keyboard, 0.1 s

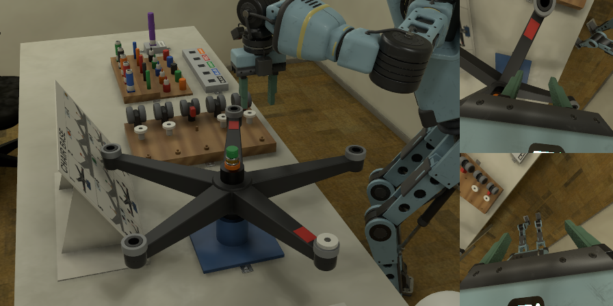R 222 349 1790, 0 100 0, 24 0 97, 110. L 61 566 1169, 1 100 -1, 96 -1 29, 53. Base. Camera 803, 0 52 86, 100 0 0

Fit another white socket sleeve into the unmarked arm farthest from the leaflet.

L> a6 f3 w24
